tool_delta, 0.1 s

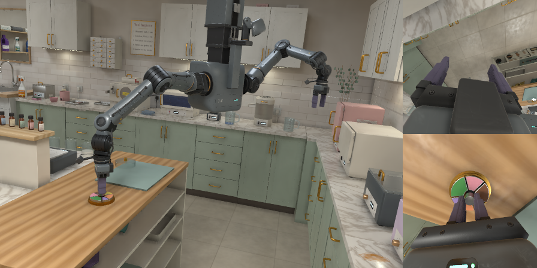R -381 577 1293, 0 100 0, -41 0 91, 22. L 727 227 1960, 0 100 0, -71 0 -71, 94. Base. Camera 1506, 2 23 97, 100 -8 0

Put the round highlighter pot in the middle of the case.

R500500503500500500478 L500500500 B500500500
